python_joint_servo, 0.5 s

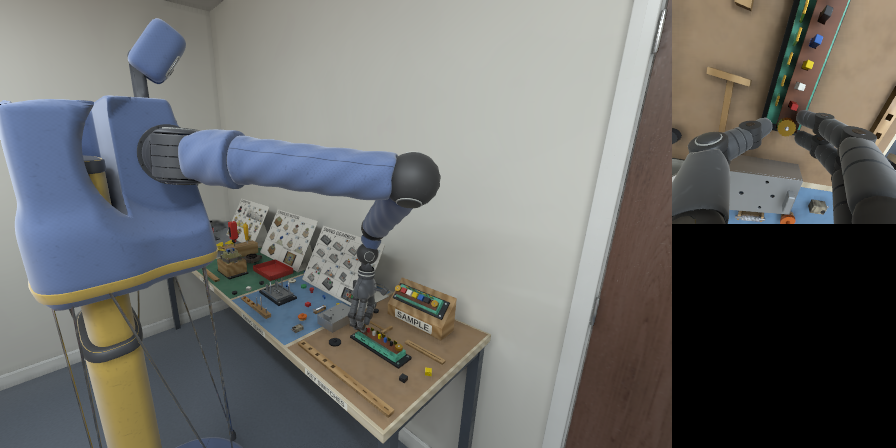R joints 85 57 -119 111 -65 -11 -52, 577 -396 60, -9 -2 -100, -97 -24 9, 30, tips 0 -27 177, 15 25 178, -15 26 178. Torso joints 913. Base. Camera -179 -1102 720, 64 72 -26, 75 -67 -1
arm.servo_j([1.488, 0.999, -2.069, 1.946, -1.128, -0.191, -0.903])
arm.gripper.move(0.030)
arm.move_thumb(0.000, -0.027, 0.177)
arm.move_index(0.015, 0.025, 0.178)
arm.move_middle(-0.015, 0.026, 0.178)
torso.move(0.913)
base.move(0.000, 0.000, 0.000)

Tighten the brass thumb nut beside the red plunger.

arm.servo_j([1.487, 0.998, -2.069, 1.946, -1.127, -0.191, -0.901])
arm.gripper.move(0.019)
arm.move_thumb(0.000, -0.021, 0.177)
arm.move_index(0.015, 0.021, 0.178)
arm.move_middle(-0.015, 0.021, 0.178)
